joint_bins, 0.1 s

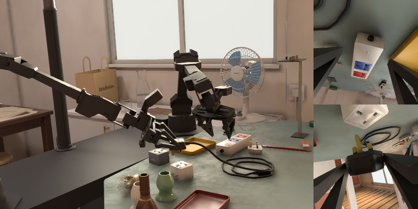R joints 51 15 107 -94 8 98, 438 -51 114, 64 57 -51, -67 74 0, 49. L joints 45 37 61 -20 100 132, 438 192 79, 2 46 -89, -100 4 -1, 66. Camera 1066 -839 424, -65 74 -19, 76 65 -6

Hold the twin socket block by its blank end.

134 128 128 140 145 125 170 129 131 127 123 131 131 254
